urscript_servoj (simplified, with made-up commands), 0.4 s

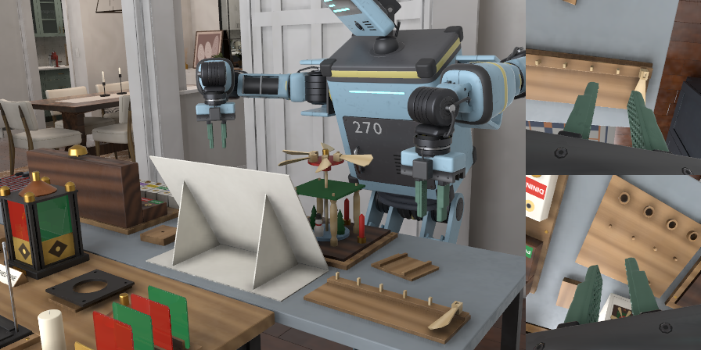R joints 114 80 -78 120 96 -101 3, 390 -400 232, 0 0 -100, -61 79 0, 26. L joints 132 39 -119 66 111 -83 13, 604 357 198, -4 0 -100, 14 99 0, 32. Torso joints 437. Base. Camera 1658 789 551, -76 -61 -24, -62 78 -4
right: servoj([1.9850, 1.3898, -1.3642, 2.0918, 1.6819, -1.7610, 0.0527])
right: rq_move(195)
left: servoj([2.2991, 0.6876, -2.0801, 1.1588, 1.9368, -1.4449, 0.2351])
left: rq_move(181)
set_torso([0.437])
set_base([0.000, 0.000, 0.0000])

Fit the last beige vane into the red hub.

right: servoj([1.9887, 1.3910, -1.3611, 2.0928, 1.6844, -1.7639, 0.0529])
left: servoj([2.0700, 0.6307, -2.0869, 0.8491, 1.9488, -1.3243, 0.0915])
set_base([0.000, 0.000, 0.0001])
